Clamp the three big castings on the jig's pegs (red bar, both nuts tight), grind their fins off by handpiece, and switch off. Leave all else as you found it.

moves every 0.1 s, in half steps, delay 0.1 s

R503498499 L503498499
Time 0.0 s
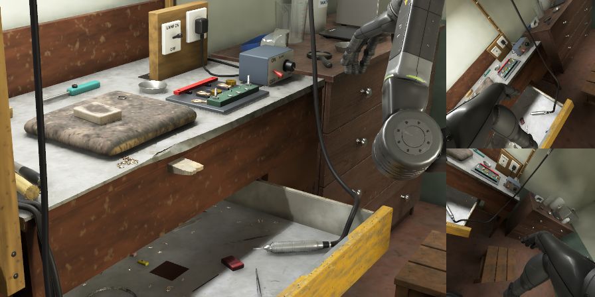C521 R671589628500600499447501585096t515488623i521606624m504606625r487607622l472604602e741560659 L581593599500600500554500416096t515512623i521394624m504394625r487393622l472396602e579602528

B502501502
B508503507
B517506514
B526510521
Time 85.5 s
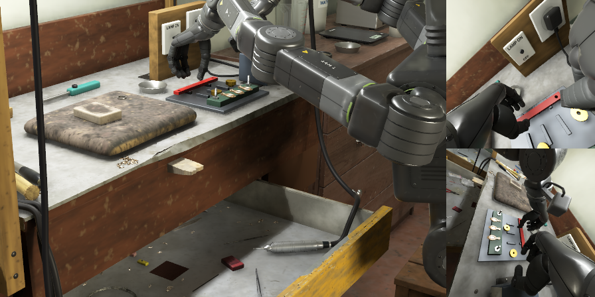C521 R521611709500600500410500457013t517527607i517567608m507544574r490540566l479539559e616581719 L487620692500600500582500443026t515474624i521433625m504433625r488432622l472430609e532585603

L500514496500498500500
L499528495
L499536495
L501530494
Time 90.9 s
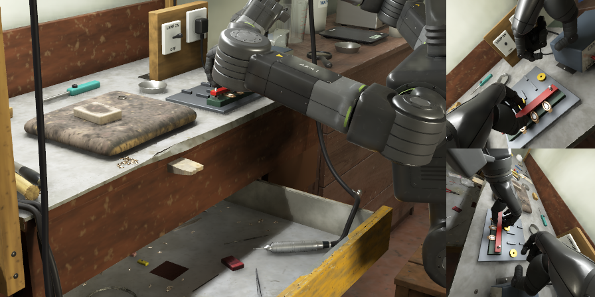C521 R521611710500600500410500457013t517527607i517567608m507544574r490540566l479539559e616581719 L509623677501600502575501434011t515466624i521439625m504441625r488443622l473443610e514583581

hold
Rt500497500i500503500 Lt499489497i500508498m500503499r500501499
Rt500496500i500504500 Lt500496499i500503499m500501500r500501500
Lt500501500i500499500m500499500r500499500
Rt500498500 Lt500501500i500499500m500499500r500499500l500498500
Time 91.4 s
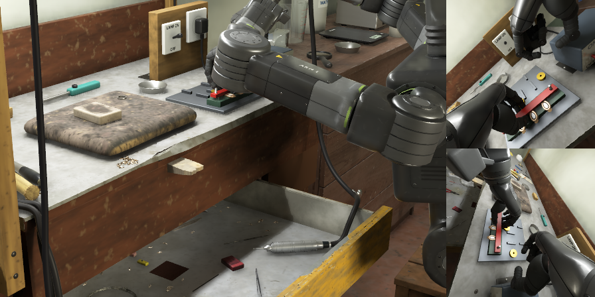C521 R521611709500600500410500457017t517524607i517570608m507544574r490540566l479539559e616581719 L509624677501600502575501434012t516467624i521439626m504440625r487442622l473443610e514583581

Lt500502500i500498500m500498500r500498500l500497500
Lt500502500i500498500m500498500r500497500l500496500
Lt500506500i500495500m500494500r500493500l500493500
Lt500511500i500490500m500489500r500487500l500486500
Lt500510500i500491500m500489500r500487500l501488500
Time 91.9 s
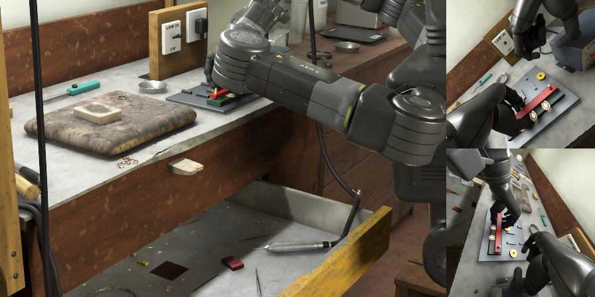C521 R521611709500600500410500457019t517523607i517570608m507544574r490540566l479539559e616581719 L509624677501600502575501434019t515470624i521435626m504436625r487438622l472438610e514583581

Ll500490500
hold
hold
hold
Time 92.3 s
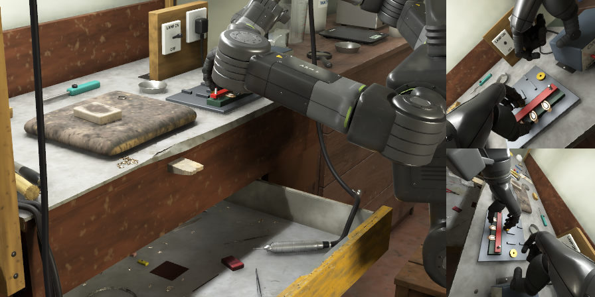C521 R521611709500600500410500457019t517523607i517570608m507544574r490540566l479539559e616581719 L509624677501600502575501434039t515480624i521426626m504426625r487425622l472424610e514583581

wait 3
L501494498
L501472498
L499452495502502501500
L487448486502512501500
L471458474499524502500
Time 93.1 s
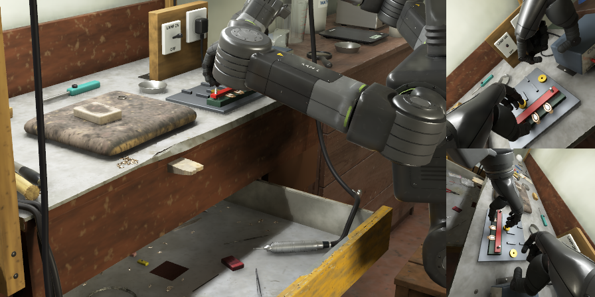C521 R521611710500600500410500457019t517523607i517570608m507544574r490540566l479539559e616581719 L509618677500600502574501433039t515480624i521426626m504426625r487425622l472424610e514580580

L448476461499540502500
R495498493500496500500 L435486452500552500500e465518436
R478502469500482500500 L428494445500558500500
R459508442500468500500 L428492445500558500500
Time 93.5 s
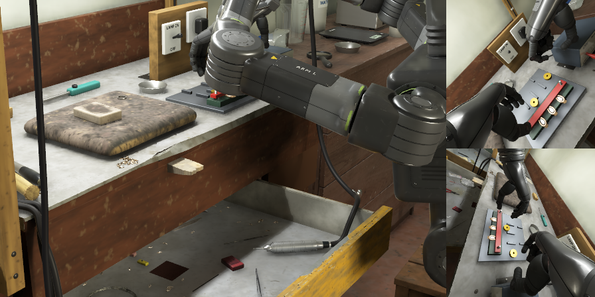C521 R521611709500600500410500456019t517523607i517570608m507544574r490540566l479539559e616581719 L500614671500600501556501417039t515480624i521426626m504426625r487425622l472424610e509582572

R443512422500456500500 L429494443500558500500
R436514415500450500500 L428492445500558500500
R435514412500446500500e397508459 L428492445499560502500
R441518418500446500500e401506452 L430494446499560502500
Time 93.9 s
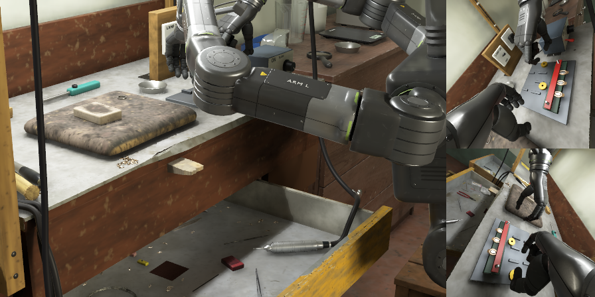C521 R511613696500600500425500434019t517523607i517570608m507544574r490540566l479539559e602582715 L486613660501600501520501402039t515480624i521426626m504425625r487425622l472424610e505588563

R457526438499462502500 L432494445499558502500
R473538459499478502500 L439494449499552502500
R489546480 L463496468499534502500
R498546492
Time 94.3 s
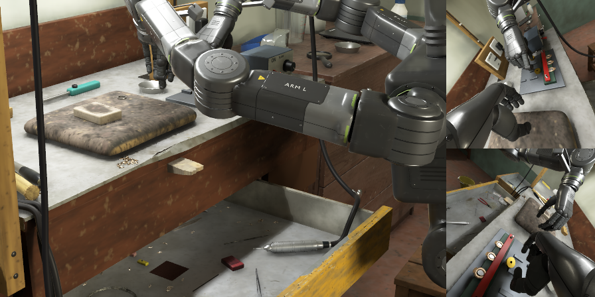C521 R501619684500600499446500416019t517523607i517570608m507544574r490540566l479539559e587584709 L472612650501600500481500402039t515480624i521426626m504425625r487425622l472424610e506589567

R502530497
L502496497
R501498498502500501500
hold
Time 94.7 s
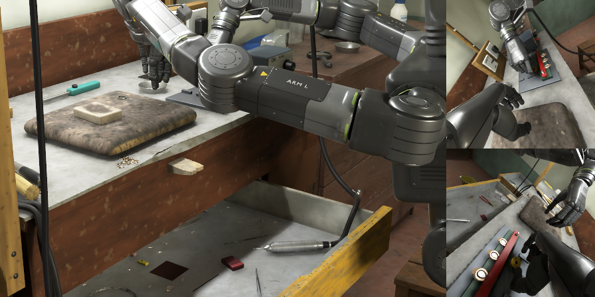C521 R501625683500600499446499416019t517523607i517570608m507544574r490540566l479539559e587588709 L470612649500600500475500403039t515480624i521426626m504425625r487425622l472424610e507588569

hold
hold
R501508498
R503518499
R504524498498500499500
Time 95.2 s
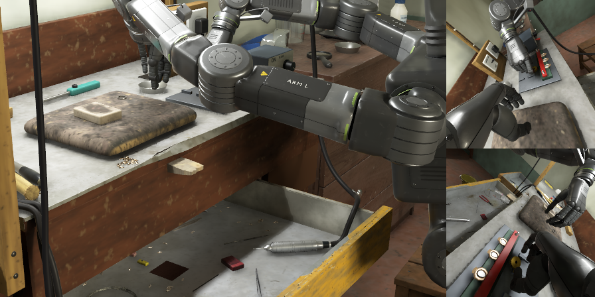C521 R501627683500600500446500416019t517523607i517570608m507544574r490540566l479539559e587589709 L470612648500600500475500403039t515480624i521426626m504425625r487425622l472424610e507588569

R504520498
R501512498
hold
hold
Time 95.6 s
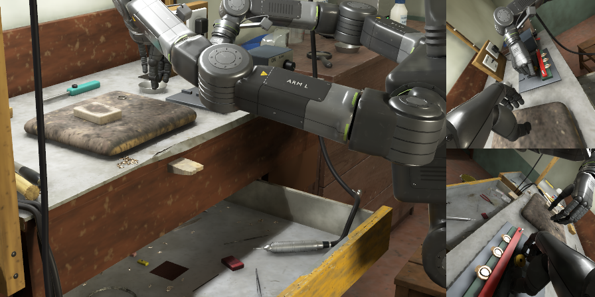C521 R501630683500600499446499416019t517523606i517570608m507544574r490540566l479539559e587590710 L470612649500600500475500403039t515480624i521426626m504425625r487425622l472424610e507588569

Ri499501500
hold
Rt500505500i500495500
hold
hold
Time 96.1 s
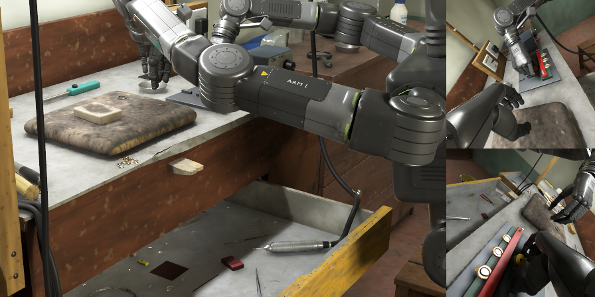C521 R501630683500600499446499416016t517525606i517568608m507544574r490540566l479539559e587590710 L470612648500600500475500403039t515480624i521426626m504425625r487425622l472424610e507588569

Ri500495500
Ri500495500
Rt500498500i500499499
Rt500501499i500498498m500500499r500500499l500500499
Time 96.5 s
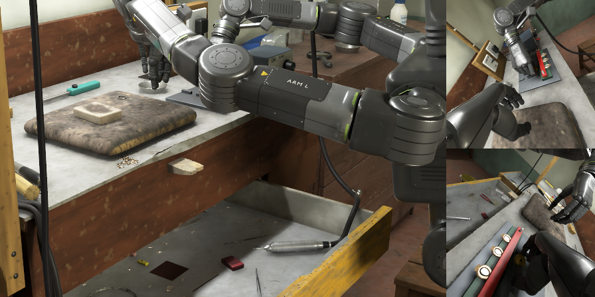C521 R501630683500600499446499416012t517527606i518564608m507544574r490540566l479539559e587590710 L470612648500600500475500403039t515480624i521426626m504425625r487425622l472424610e507588569

R502494497t501505498i501495497m500500497r500500497l500500497
R502468497t501507498i501494497e499482495
R501438494500502500500m500500497r500500497l501500497e494464490
R500424484502508501500t500507498i501492498m500500497r500500497
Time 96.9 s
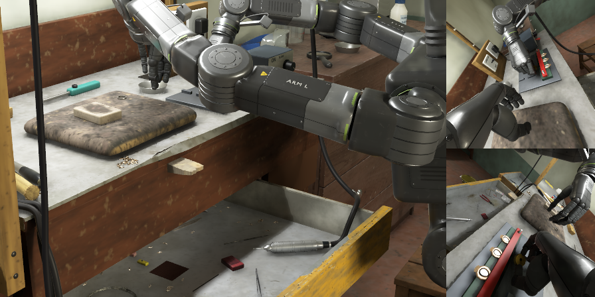C521 R501627683500600499446499416010t517528606i518563607m507544571r490540563l479539557e587589710 L470612649500600500475500403039t515480624i521426626m504425625r487425622l472424610e507588569

R502434469502520501500m500500497l501501498
R501460438502540501500t501507497m500500497r500500497l500500498
R501484418500556500500
R502506428500548500500m500500497r500501497l500500498
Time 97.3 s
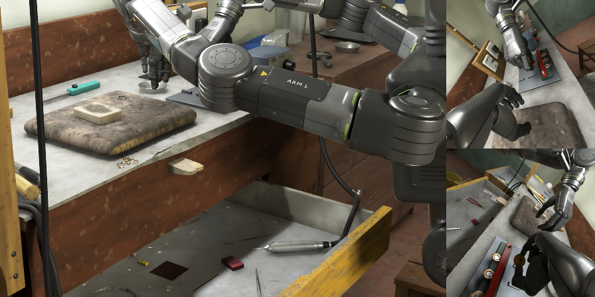C521 R501617673500600500428500431010t517529607i518563608m507544567r490540560l479540554e590580709 L470612648500600500475500403039t515480624i521426626m504425625r487425622l472424610e507588569

R502516455499530502500
R502514480499514502500i502492496m500500497r500501498l500501498
hold
hold
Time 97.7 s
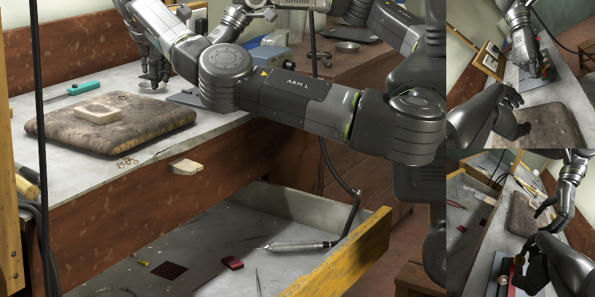C521 R501619667500600500419500442010t517529607i518563608m507544564r490541557l479540552e592578709 L470612648500600500475500403039t515480624i521426626m504425625r487425622l472424610e507588569

Ri501492496m500501499r500501499l500501499
hold
R501500498
R500504500503500499500r499502499e498492496
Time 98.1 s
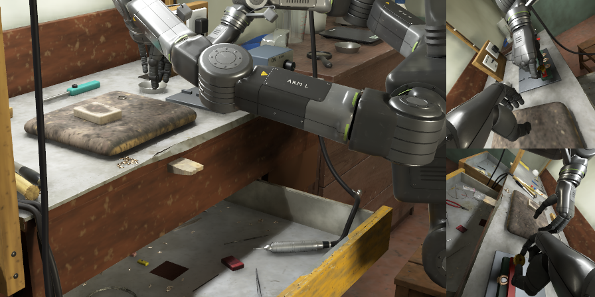C521 R501619667500600500419499442010t517529607i518563608m507545563r490542556l478541551e592578710 L470612648500600500475500403039t515480624i521426626m504425625r487425622l472424610e507588569

R500506500505500499500e492494493
R501506498e495500497
R501508498e494506499
R501512498e497508501
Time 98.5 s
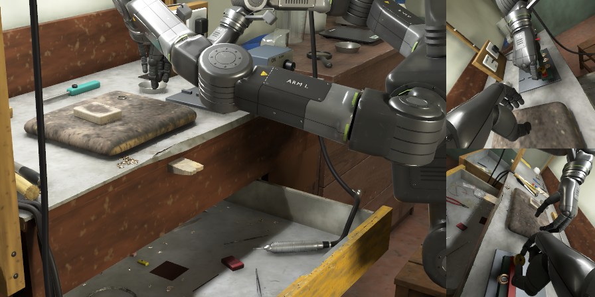C521 R501621667500600502419501442010t517529607i518563608m507545563r490543556l478542551e591578709 L470612648500600500475500403039t515480624i521426626m504425625r487425622l472424610e507588569

R501508498e496506500
R502504497e500502500
hold
hold
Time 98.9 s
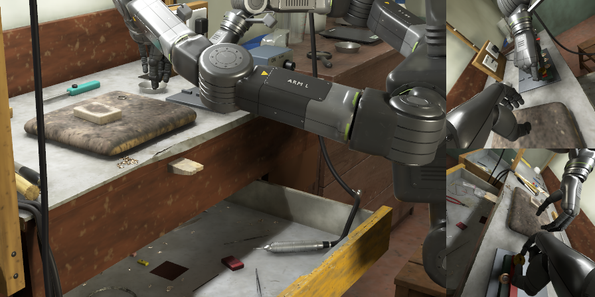C521 R501622668500600502419501442010t518529606i518564608m507545563r490543556l478542551e591578709 L470612648500600500475500403039t515480624i521426626m504425625r487425622l472424610e507588569

hold
R501502498500526500500
R503502499500554500500
R503502499500570500500
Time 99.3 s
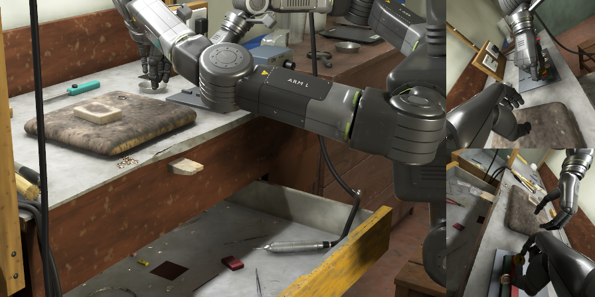C521 R501622668500600502413501451010t517529606i518564608m507545563r490543556l478542551e592577709 L470612649500600500475500403039t515480624i521426626m504425625r487425622l472424610e507587569

R504502498500572500500e508448482
R504502498502572501500
R504502498502574501500
R504500498500572500500
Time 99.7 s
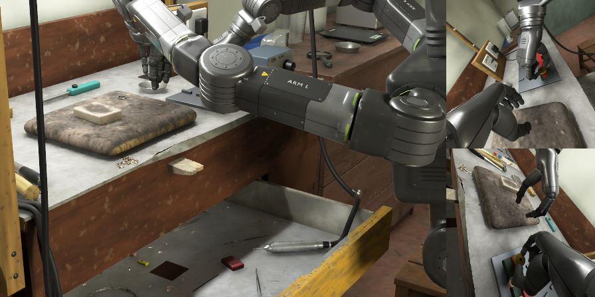C521 R501622668501600501400501497010t517529606i518564608m507545563r490543556l478542551e594567706 L470612648500600500475500403039t515480624i521426626m504425625r487425622l472424610e507588570

R504500498500572500500e475458458
R504500498502572501500
R504500498502568501500
R504500498502546501500
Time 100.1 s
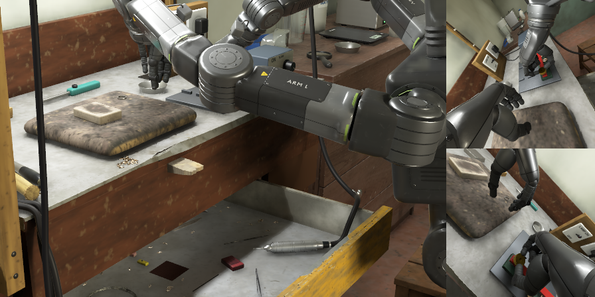C521 R502622667502600501410501544010t517529606i518564608m507545563r490543556l478542551e590559699 L470612648500600500475500403039t515480624i521426626m504425625r487425622l472424610e507588569

hold
hold
hold
Rt501503498i501496498
Rt499500500i500499500
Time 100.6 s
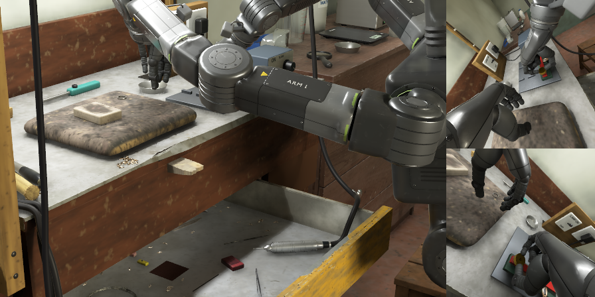C521 R502623667502600501418501557011t517529606i518565608m507545563r490543556l478542551e587557695 L470612648500600500475500403039t515480624i521426626m504425625r487425622l472424610e507588569

Rt500499500i500501500
Rt500498500i500501500
Rt500497501i500502500
Rt500496501i500503500
Rt500495500i499506499m500499504r500498504l500499503
Rm500499506r500499503
